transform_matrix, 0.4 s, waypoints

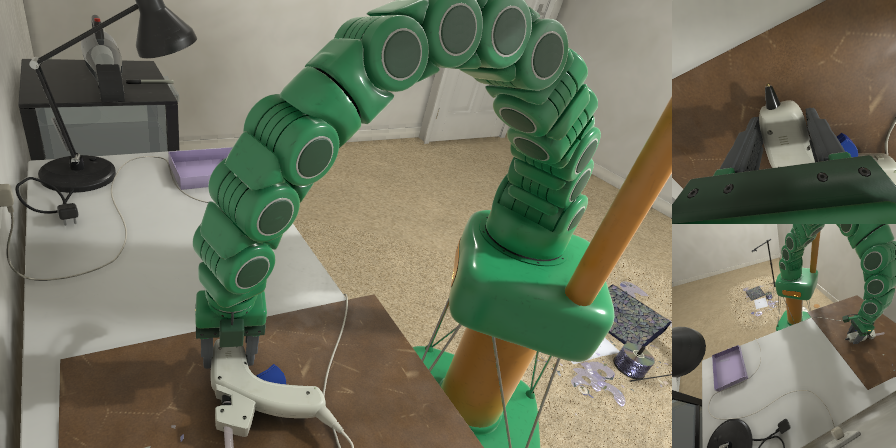R 490 500 804, 4 -6 -100, -87 -50 0, 53. Camera 265 943 1388, 18 -82 -54, -94 -30 15
matrix: 0.495 -0.868 0.037 0.490 -0.866 -0.496 -0.059 0.500 0.070 -0.002 -0.998 0.804; gripper: 0.053

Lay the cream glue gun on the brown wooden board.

matrix: 0.496 -0.868 0.000 0.478 -0.868 -0.496 -0.004 0.511 0.003 0.001 -1.000 0.781; gripper: 0.043
